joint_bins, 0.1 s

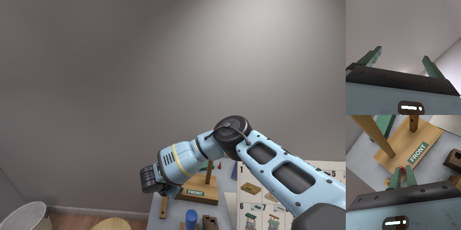R joints 100 17 -126 86 68 -87 -29, 494 -236 73, 18 -62 -77, -96 -28 1, 16. L joints 113 25 -31 58 43 -59 26, 699 308 776, 99 -16 -2, 14 93 -33, 110. Torso joints 502. Base. Camera 118 -37 656, 81 -36 -46, -41 -91 0

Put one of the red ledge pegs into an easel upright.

125 128 130 127 125 127 128 0 129 128 128 128 128 127 128 255 127 128 128 128
